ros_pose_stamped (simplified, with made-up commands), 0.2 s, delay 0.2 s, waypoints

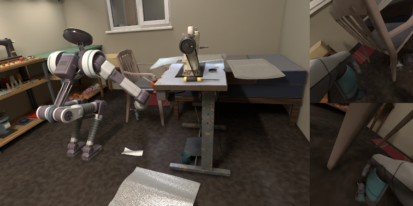R 710 -227 19, -3 7 -100, 87 49 1, 14, tips 24 34 133, 26 83 135, 8 54 93. L 629 51 603, -9 2 -100, -96 25 9, 14, tips 24 -34 133, 26 -82 135, 8 -55 93. Base. Camera -1237 -1278 1132, 85 35 -39, 35 -93 -8
right_pose: {position: {x: 0.7104, y: -0.2269, z: 0.0187}, orientation: {x: -0.504, y: -0.863, z: -0.021, w: 0.031}}
right_gripper: {position: 0.0143}
right_thumb: {thumb_x: 0.0241, thumb_y: 0.0337, thumb_z: 0.1328}
right_index: {index_x: 0.0258, index_y: 0.0825, index_z: 0.1352}
right_middle: {middle_x: 0.0084, middle_y: 0.0544, middle_z: 0.0930}
left_pose: {position: {x: 0.6294, y: 0.0507, z: 0.6034}, orientation: {x: 0.609, y: -0.792, z: -0.035, w: 0.027}}
left_gripper: {position: 0.0141}
left_thumb: {thumb_x: 0.0243, thumb_y: -0.0340, thumb_z: 0.1333}
left_index: {index_x: 0.0257, index_y: -0.0823, index_z: 0.1351}
left_middle: {middle_x: 0.0081, middle_y: -0.0547, middle_z: 0.0930}
base: {forward: 0.0000, left: 0.0000, turn_left: 0.000}

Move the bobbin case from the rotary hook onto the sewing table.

right_pose: {position: {x: 0.7104, y: -0.2269, z: 0.0067}, orientation: {x: -0.504, y: -0.863, z: -0.018, w: 0.031}}
right_gripper: {position: 0.0136}
right_thumb: {thumb_x: 0.0241, thumb_y: 0.0330, thumb_z: 0.1327}
right_index: {index_x: 0.0258, index_y: 0.0825, index_z: 0.1351}
right_middle: {middle_x: 0.0087, middle_y: 0.0543, middle_z: 0.0926}
left_pose: {position: {x: 0.6304, y: 0.0506, z: 0.6030}, orientation: {x: 0.605, y: -0.795, z: -0.036, w: 0.027}}
left_thumb: {thumb_x: 0.0242, thumb_y: -0.0344, thumb_z: 0.1341}
left_index: {index_x: 0.0255, index_y: -0.0824, index_z: 0.1350}
left_middle: {middle_x: 0.0081, middle_y: -0.0547, middle_z: 0.0932}
base: {forward: 0.0007, left: -0.0005, turn_left: 0.001}
